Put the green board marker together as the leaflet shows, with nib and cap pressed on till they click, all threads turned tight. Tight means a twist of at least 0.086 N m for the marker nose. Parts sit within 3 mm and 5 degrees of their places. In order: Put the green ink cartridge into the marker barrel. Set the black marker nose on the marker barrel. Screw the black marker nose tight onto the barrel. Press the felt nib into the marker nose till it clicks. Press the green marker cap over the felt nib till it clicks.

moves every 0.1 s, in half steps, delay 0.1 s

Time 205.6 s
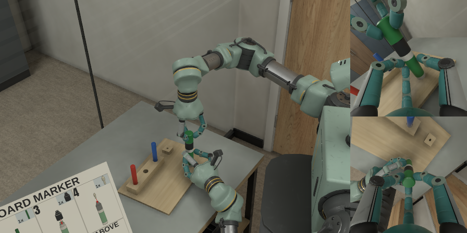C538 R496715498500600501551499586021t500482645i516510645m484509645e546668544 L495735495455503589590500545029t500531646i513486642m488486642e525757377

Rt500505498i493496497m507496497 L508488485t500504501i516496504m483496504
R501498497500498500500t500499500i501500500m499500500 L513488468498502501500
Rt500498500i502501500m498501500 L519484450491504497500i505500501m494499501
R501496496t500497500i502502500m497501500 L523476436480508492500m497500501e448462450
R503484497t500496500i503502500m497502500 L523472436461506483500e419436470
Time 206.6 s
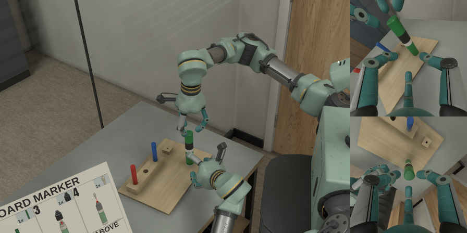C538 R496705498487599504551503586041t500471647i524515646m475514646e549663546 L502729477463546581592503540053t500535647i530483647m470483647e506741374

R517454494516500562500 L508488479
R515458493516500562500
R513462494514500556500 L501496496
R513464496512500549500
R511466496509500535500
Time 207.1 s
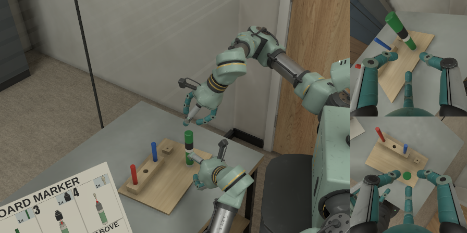C538 R498696497448584514547515587042t500471647i525515647m475514647e556662551 L503728474464551578592503540054t500535647i530483646m470483647e504738375

R510468497507500523500
R505478496
R503490497501500504500
hold
hold
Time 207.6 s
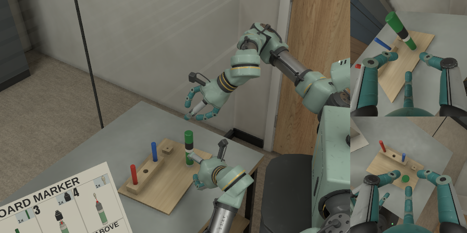C538 R499692497437576517545518587042t500471647i525515647m475514647e559660552 L503728474464551578592503540054t500535647i530483646m470483647e504738375

hold
hold
hold
hold
hold
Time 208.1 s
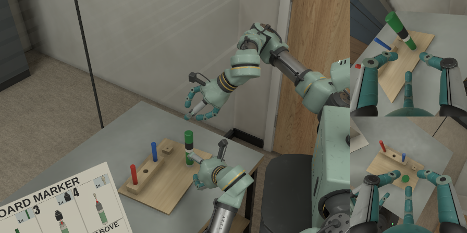C538 R499692497437576517545518587042t500471647i525515647m475514647e559660552 L503728474464551578592503540054t500535647i530483646m470483647e504738375

hold
hold
hold
hold
hold
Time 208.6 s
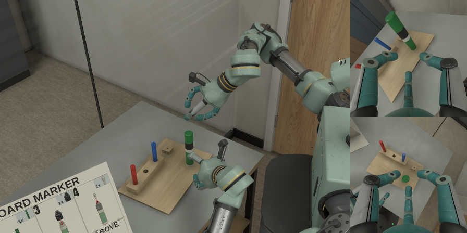C538 R499692497437576517545518587042t500471647i525515647m475514647e559660552 L503728474464551578592503540054t500535647i530483646m470483647e504738375

done
